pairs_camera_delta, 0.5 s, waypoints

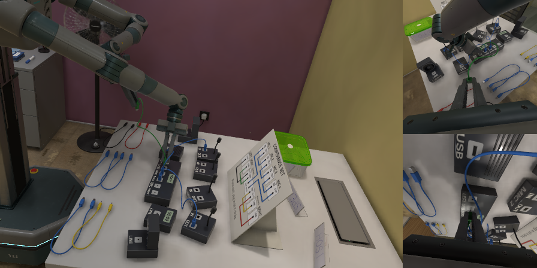R -154 110 1482, -20 97 -11, 98 20 -4, 11. L -298 -138 1557, 40 90 17, -51 37 -78, 15. Base. Camera 949, 15 -85 -51

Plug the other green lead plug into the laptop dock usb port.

R: position x=-1 y=+11 z=+7 rotation rx=+0.1 ry=-0.3 rz=+0.1 grip=-11 | L: position x=+1 y=+0 z=-1 grip=-15 | base forward=+0 left=+0 turn_left=+0.0
